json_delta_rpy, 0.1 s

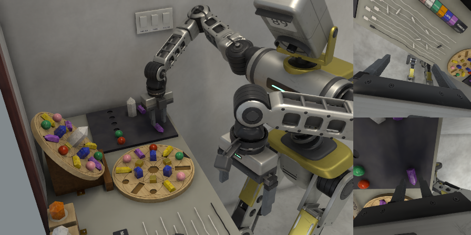R 241 -449 857, 0 -1 -100, -99 10 0, 33. L 470 210 1130, 0 0 -100, 0 -100 0, 110. Base. Camera 931 624 1728, -49 -67 -56, -80 60 -3

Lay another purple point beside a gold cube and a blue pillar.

{"right": {"position": {"x": -0.3, "y": -0.4, "z": -6.6}, "rotation": {"roll": 0.0, "pitch": 0.0, "yaw": -0.2}}}
